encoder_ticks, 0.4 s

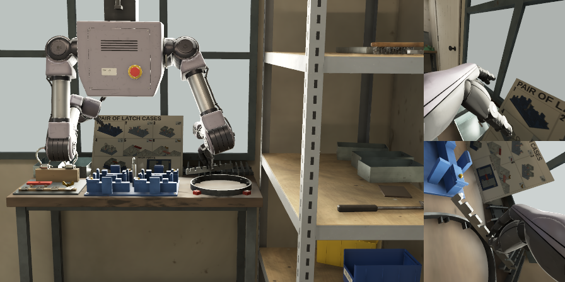R joints -31 20 126 18 -49 -30, 337 -326 74, 23 -25 -94, 81 58 4, 0, tips 15 41 123, 21 55 125, 5 54 124, -12 43 56, -28 40 51. L joints -19 0 140 157 55 -105, 450 200 256, 75 -25 -61, -46 -86 -22, 96, tips 15 12 123, 26 -105 124, 5 -106 125, -16 -106 122, -40 -102 103. Torso joints 543. Base. Camera -1863 -237 589, 98 -4 -18, -4 -100 1
1691,2277,3478,2250,1489,1701,0,15,41,123,21,55,125,5,54,124,-12,43,56,-28,40,51,1829,2043,3640,3834,2673,854,96,15,12,123,26,-105,124,5,-106,125,-16,-106,122,-40,-102,103,543,0,0,2048

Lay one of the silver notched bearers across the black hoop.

1591,2231,3494,2025,1544,1947,0,22,79,99,19,34,114,5,34,112,-12,42,56,-27,40,51,1829,2042,3640,3833,2672,854,96,15,12,123,26,-105,124,5,-106,125,-16,-106,122,-40,-102,103,543,0,0,2048
